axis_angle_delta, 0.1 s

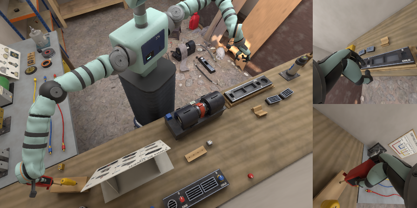R 99 -844 246, 0 0 -100, -74 -67 0, 36, tips 12 13 105, 18 62 105, 4 63 105. L 468 380 241, 0 0 -100, -99 -17 0, 9, tips 14 -24 91, 15 -55 91, 5 -37 62. Base. Camera 611 -530 992, -40 37 -84, 76 65 -8

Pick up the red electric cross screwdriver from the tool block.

right position: 0.0 0.0 3.0; rotation: 0.92 -0.26 -0.29 0.1; gripper: 2.2; thumb: 0.2 2.8 -0.7; index: -0.1 -1.8 -0.4; middle: 0.0 -1.0 -0.3
left position: 0.0 0.0 0.0; rotation: -0.98 -0.19 -0.05 0.2; gripper: 0.9; thumb: 0.0 0.0 0.0; index: 0.0 0.1 0.0; middle: 0.0 0.0 0.0
base: 0.0 0.0 0.0
